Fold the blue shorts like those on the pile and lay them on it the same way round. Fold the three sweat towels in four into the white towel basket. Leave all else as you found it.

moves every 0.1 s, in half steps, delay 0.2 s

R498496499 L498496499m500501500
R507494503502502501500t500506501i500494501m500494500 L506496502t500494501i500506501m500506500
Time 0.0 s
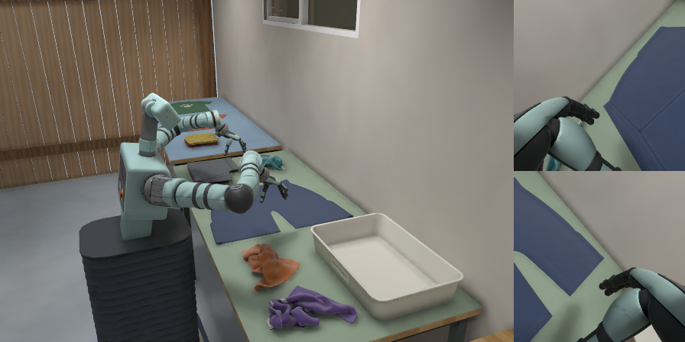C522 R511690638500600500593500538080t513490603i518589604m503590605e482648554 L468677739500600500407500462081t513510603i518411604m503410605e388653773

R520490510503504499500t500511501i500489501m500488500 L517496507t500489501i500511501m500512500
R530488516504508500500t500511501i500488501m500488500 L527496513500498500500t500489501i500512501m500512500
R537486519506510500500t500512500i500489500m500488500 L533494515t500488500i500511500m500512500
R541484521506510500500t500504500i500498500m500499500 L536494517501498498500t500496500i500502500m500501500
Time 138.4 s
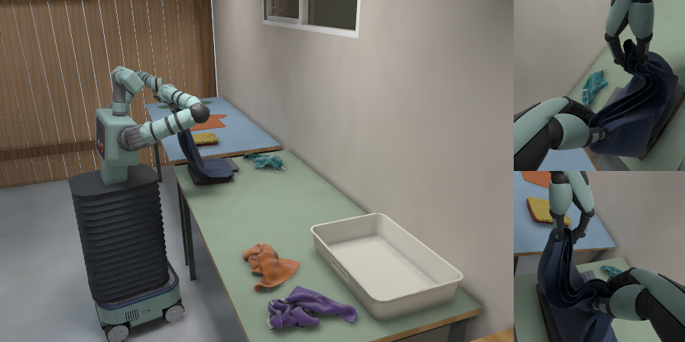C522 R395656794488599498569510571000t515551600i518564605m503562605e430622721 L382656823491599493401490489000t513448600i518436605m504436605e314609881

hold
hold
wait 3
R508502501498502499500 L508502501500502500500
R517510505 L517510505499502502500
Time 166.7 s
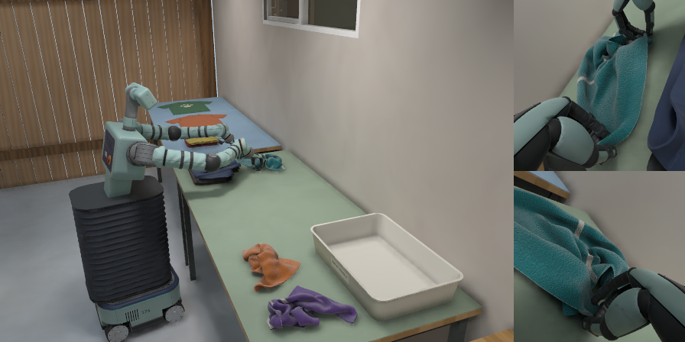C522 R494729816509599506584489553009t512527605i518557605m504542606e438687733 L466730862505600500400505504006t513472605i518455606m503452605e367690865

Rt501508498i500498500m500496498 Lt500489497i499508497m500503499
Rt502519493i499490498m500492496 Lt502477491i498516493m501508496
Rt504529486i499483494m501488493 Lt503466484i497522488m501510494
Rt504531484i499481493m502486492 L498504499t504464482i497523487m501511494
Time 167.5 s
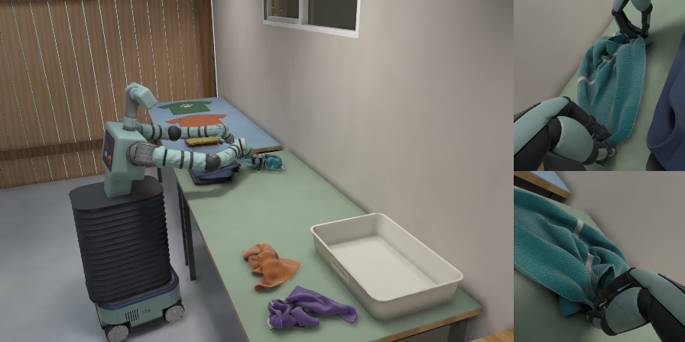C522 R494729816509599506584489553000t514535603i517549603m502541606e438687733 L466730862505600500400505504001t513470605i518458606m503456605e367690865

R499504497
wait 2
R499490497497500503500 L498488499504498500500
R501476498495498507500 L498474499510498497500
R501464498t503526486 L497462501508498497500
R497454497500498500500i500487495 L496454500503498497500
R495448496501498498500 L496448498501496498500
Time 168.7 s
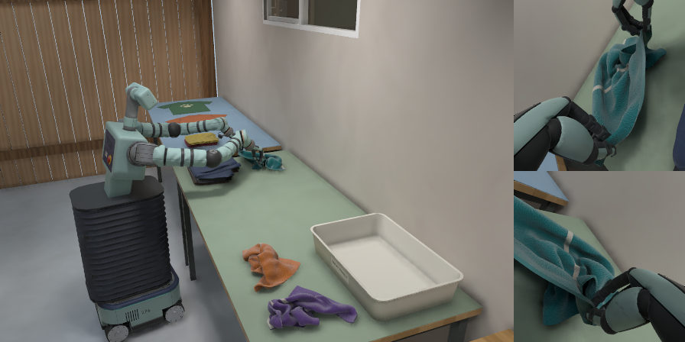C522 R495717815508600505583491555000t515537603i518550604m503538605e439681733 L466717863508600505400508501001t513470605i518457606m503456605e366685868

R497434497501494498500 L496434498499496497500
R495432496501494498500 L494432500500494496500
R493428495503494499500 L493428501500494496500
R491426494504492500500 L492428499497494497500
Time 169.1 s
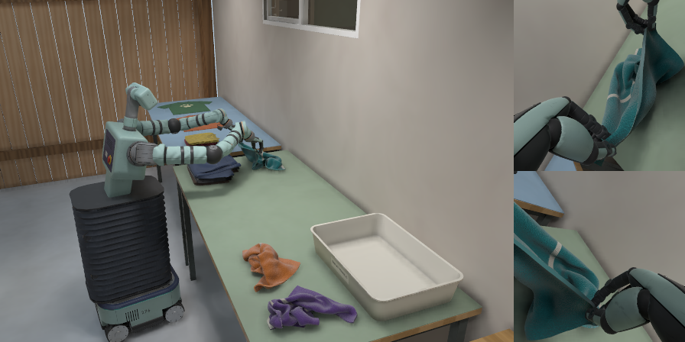C522 R495704815509599506581490558000t515537603i518550604m503538605e440675732 L466704863509599505400509497001t513470605i518457606m503456605e367678868

R491426494504492500500e500464500 L491426496495494496500
R491426496506492500500 L490426498496494494500
R490426494506492502500 L487426499495494496500
R488426493504494502500 L488426497495494496500
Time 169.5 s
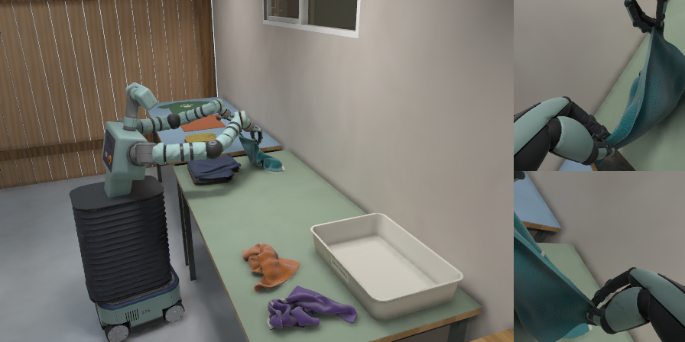C522 R494688814509599509577487562000t515537603i518550604m503538605e441668731 L465688863512599504401512492001t513470605i518457606m503456605e367671869

R488426493504494500500 L488426497495496496500
R488428493506496500500 L486428497494496498500
R486428492504496502500 L484430496494494498500
R481430492504496502500 L483430495494494498500
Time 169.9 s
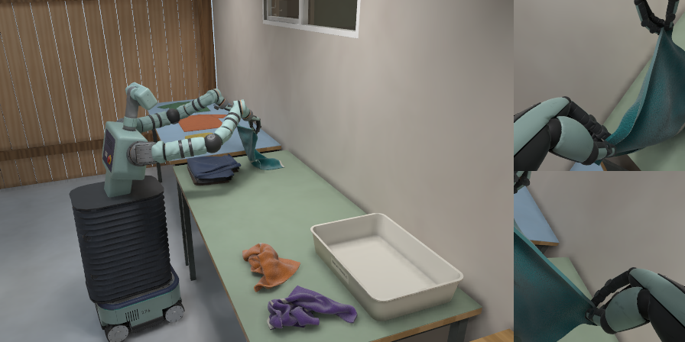C522 R492672813508599513574485566000t515537603i518550604m503538605e440661730 L463672862516599501402516488001t513470605i518457606m503456605e367663869

R477432493504498502500 L479432494494496498500
R476436490504498502500 L477436493496496498500e495460496
R474438489504498502500 L475438492496496498500e493462497
R475440488504498502500 L473440491496496498500e496472494
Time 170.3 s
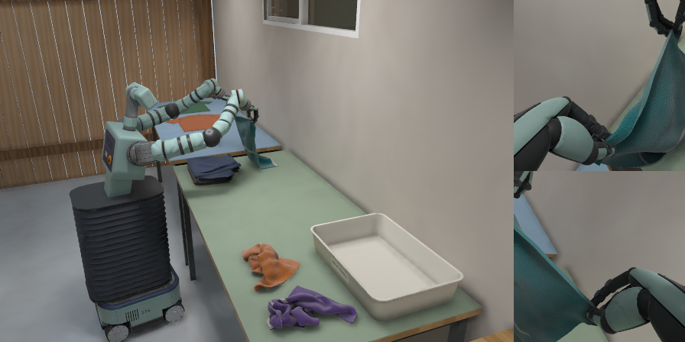C522 R489657812506598516572484567000t515537603i518550604m503538605e439653731 L460657861517598497403516483001t513470605i518457606m503456605e367655868

R475444488 L474444489496496498500e497478492
R472448489502498501500 L474448489496496498500e496476494
R472452489503498503500 L473452491496498498500e495478496
R474456489 L475456492496498498500e495480496
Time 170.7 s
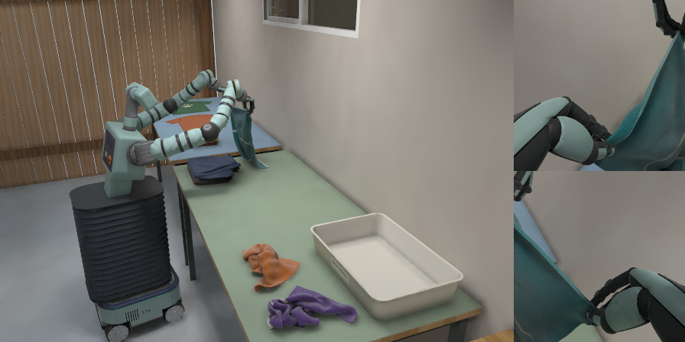C522 R484644809505598519572483568000t515537603i518550604m503538605e438647730 L455644859519598495404517480001t513470605i518457606m503456605e365648868

R476460490502500501500 L478460491e496480494
R478464491 L480464492498498499500
R481468492502500501500 L481470492498498499500
R489482495 L486482497
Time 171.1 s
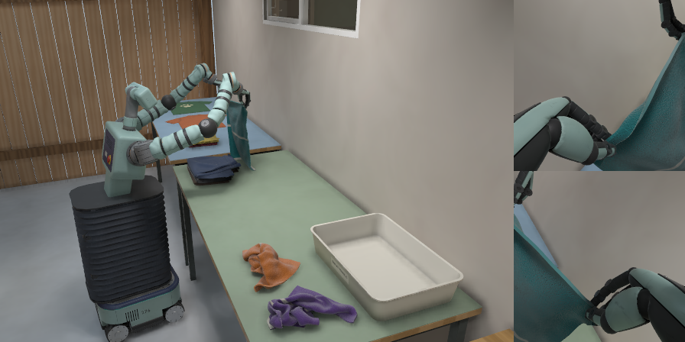C522 R478635807504598520571483568000t515537603i518550604m503538605e436642729 L450635858520598492404518478001t513470605i518457606m503456605e363643868

R494494498
hold
hold
hold
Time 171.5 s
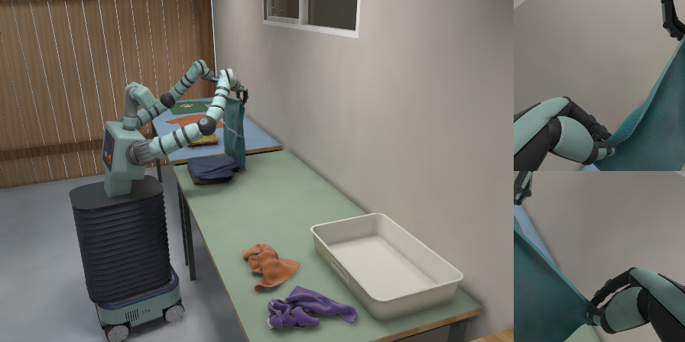C522 R476631806503598521571483568000t515537603i518550604m503538605e436639729 L448631857520598492404518477001t513470605i518457606m503456605e362640868

R496496498
hold
hold
hold
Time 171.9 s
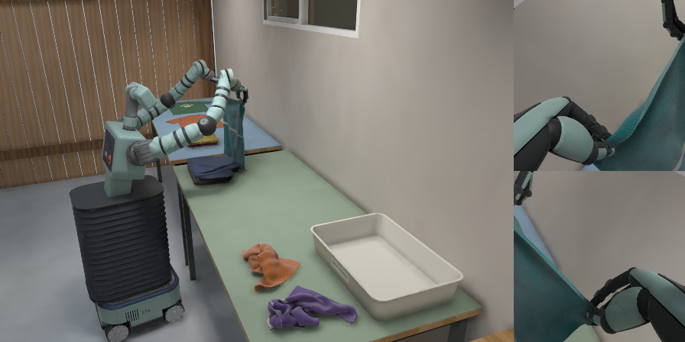C522 R476631806503598521571483568000t515537603i518550604m503538605e436639729 L448631857520598492404518477001t513470605i518457606m503456605e362640868

hold
hold
hold
hold
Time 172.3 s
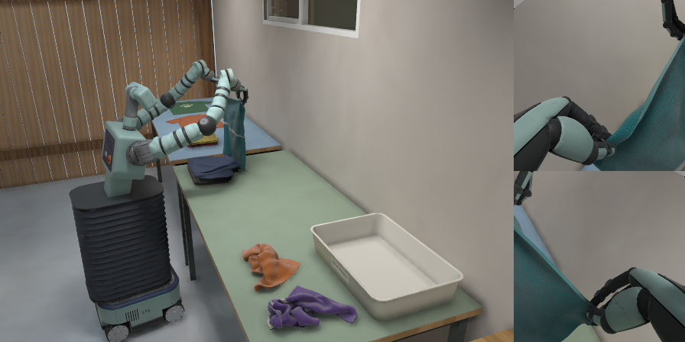C522 R476631806503598521571483568000t515537603i518550604m503538605e436639729 L448631857520598492404518477001t513470605i518457606m503456605e362640868

hold
hold
hold
hold
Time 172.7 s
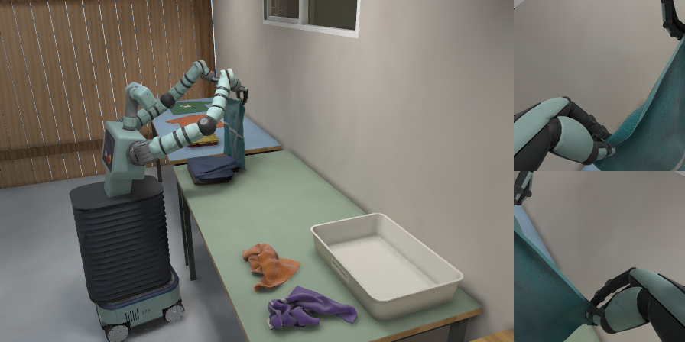C522 R476631806503598521571483568000t515537603i518550604m503538605e436639729 L448631857520598492404518477001t513470605i518457606m503456605e362640868

hold
hold
hold
hold
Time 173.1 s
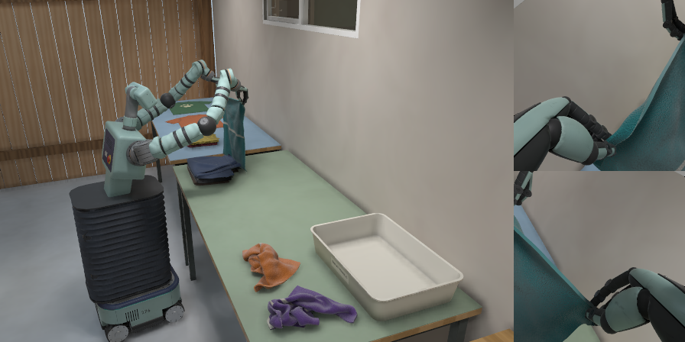C522 R476631806503598521571483568000t515537603i518550604m503538605e436639729 L448631857520598492404518477001t513470605i518457606m503456605e362640868

hold
hold
hold
hold
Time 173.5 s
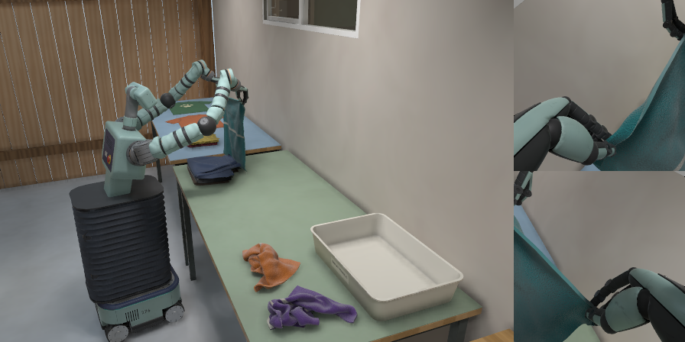C522 R476631806503598521571483568000t515537603i518550604m503538605e436639729 L448631857520598492404518477001t513470605i518457606m503456605e362640868

hold
hold
hold
hold
